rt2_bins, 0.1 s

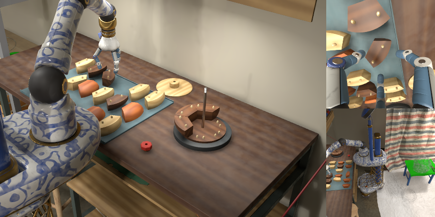R 569 305 91, 0 0 -100, 69 -73 0, 79, tips 0 -48 147, 41 24 147, -41 24 146. Base. Camera -479 -956 918, 62 56 -54, 67 -74 1

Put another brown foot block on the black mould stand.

0 128 128 124 128 128 128 113 128 128 128 128 128 128 128 128 128 128 128 128
